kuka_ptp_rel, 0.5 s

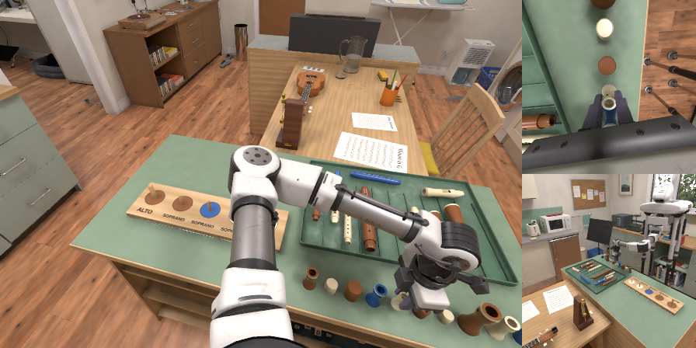R joints -11 88 100 123 -83 -82 160, 496 -310 49, 0 0 -100, -100 5 0, 21. Torso joints 680. Base. Camera 253 4 656, 72 3 -69, 5 -100 0

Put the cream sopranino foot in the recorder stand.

PTP_REL {A1 -2.87, A2 6.21, A3 -9.63, A4 1.73, A5 -10.18, A6 -4.47, A7 -19.31}
GRIP(0.0)
SET_torso({t1 -2.5})
